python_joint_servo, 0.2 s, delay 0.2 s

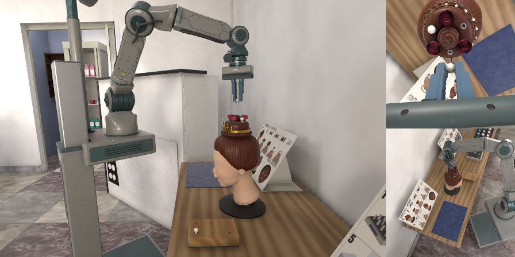R joints 94 39 63 88 145 -74 -53, 380 -432 1147, 2 -2 -100, -43 90 -2, 12. Torso joints 595. Camera -260 -1018 1183, 58 80 -18, 81 -59 -2
arm.servo_j([1.638, 0.675, 1.094, 1.535, 2.526, -1.283, -0.917])
arm.gripper.move(0.012)
torso.move(0.595)

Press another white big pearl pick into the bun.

arm.servo_j([1.620, 0.694, 1.079, 1.566, 2.508, -1.238, -0.889])
arm.gripper.move(0.000)
